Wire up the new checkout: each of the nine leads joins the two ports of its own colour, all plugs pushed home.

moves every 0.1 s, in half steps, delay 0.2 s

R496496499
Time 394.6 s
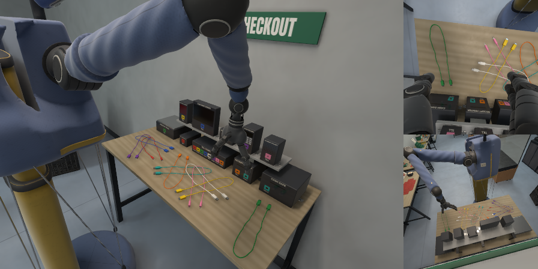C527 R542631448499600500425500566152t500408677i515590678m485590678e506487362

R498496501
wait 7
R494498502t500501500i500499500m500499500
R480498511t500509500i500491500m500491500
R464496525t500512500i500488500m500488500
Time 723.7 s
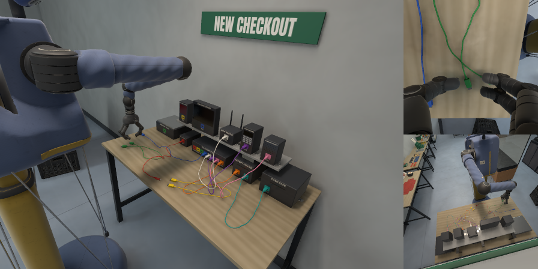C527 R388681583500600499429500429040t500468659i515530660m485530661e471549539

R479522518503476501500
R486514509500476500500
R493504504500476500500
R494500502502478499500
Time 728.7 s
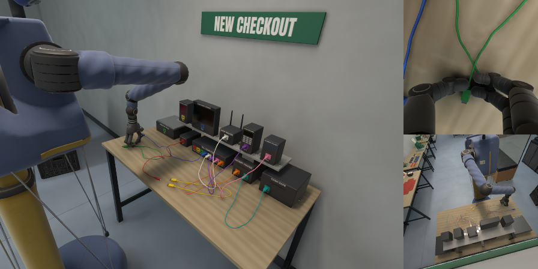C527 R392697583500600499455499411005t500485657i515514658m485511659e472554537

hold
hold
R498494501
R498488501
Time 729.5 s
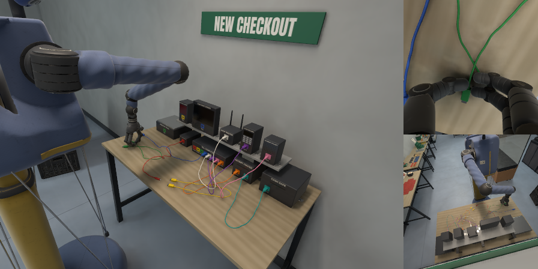C527 R392694583500600500455500410005t500485658i515514659m485511660e473552537

R497484499
hold
hold
hold
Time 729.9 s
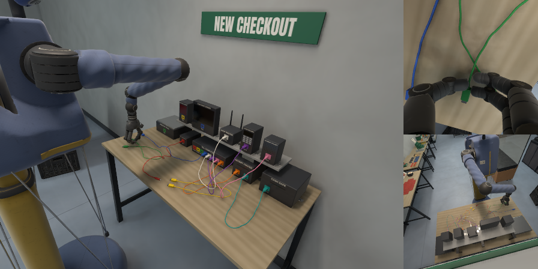C527 R392690583500600500455500411004t500485658i515513659m485511660e473550536

hold
R504476494500512500500
R513452487500524500500e522474484
R519432481500528500500e530462477
R523420475500528500500t500503499m500497499e537450471
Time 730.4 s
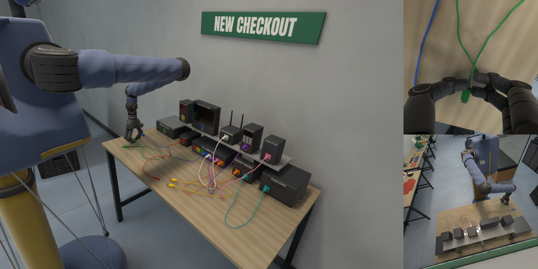C527 R394685582500600500448500415004t500485658i515513659m485511660e476547535

R528404472500528500500e544442462
R538394468497528499500i500499500
R545392466498528501500t500504498i500499499m500496498
R552404459498528501500i500498499
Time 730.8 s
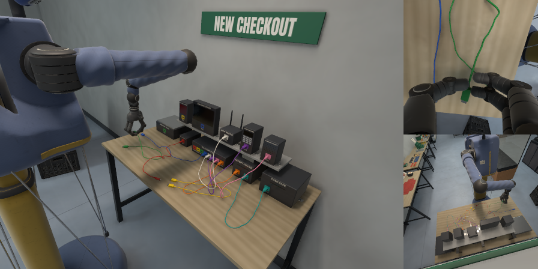C527 R401665576500600500431500428004t500485658i515513659m485511660e485534527

R568416452497530499500m500495498e557442426
R581434446497528499500t500504498e565448411
R590450442498528501500t500505498i500499500e566464400
R596460440498528501500
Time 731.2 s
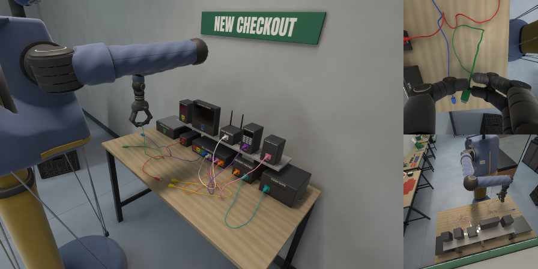C527 R416648566500600500417500444003t500486658i515511658m485511660e499522510

R596468440497528499500
R598470440497528499500
R599474442499528498500e553482381
R600484441499528498500t500502499i500498500m500497499e544482384
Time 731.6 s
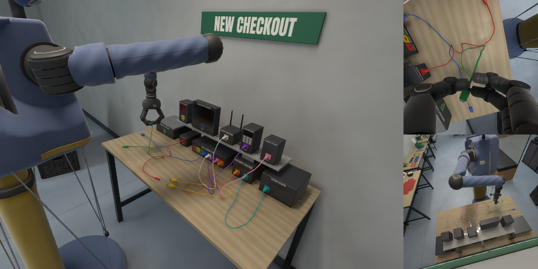C527 R438640554499600500407499464000t500489657i515511658m485508659e513517486

R599510450497530499500e534490400
R597536461498530501500t500502500m500498500e530514412
R590562474499528498500i500499500m500498500e527540430
R583580483499528498500i500499500m500498500e521556449
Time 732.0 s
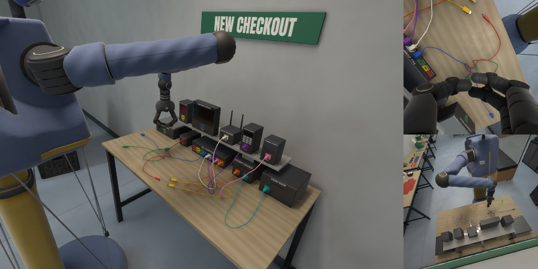C527 R460642543499600500401499485000t500491656i515509658m485505658e521516464

R577588491499528498500t500502500i500498500m500497500e515560463
R567584492499526498500t500502499e511558475
R539550496501516497500i500499500m500498499
Rt500500501i500501501m500501500
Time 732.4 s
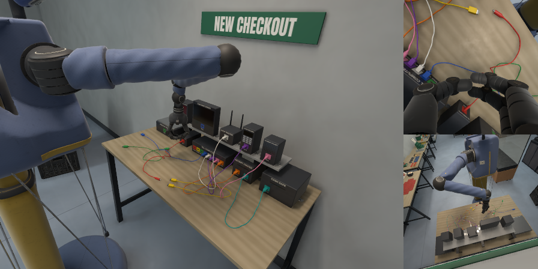C527 R478661540499600499400499506000t500492657i515508658m485505659e524528456

hold
R494496502
Rm500499500
Rt500502499i500499500
